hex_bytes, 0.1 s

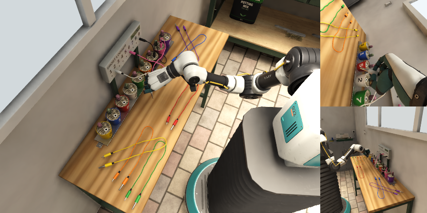R -56 916 627, -48 84 26, -73 -22 -65, 1, tips 16 35 105, 18 58 108, 7 45 62, -10 43 55, -22 42 50. Base. Camera 1064, -1 86 51, 100 1 0

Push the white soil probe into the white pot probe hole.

79981B8137C9709749FFF800800800800800800800800800800800800800800800800800800
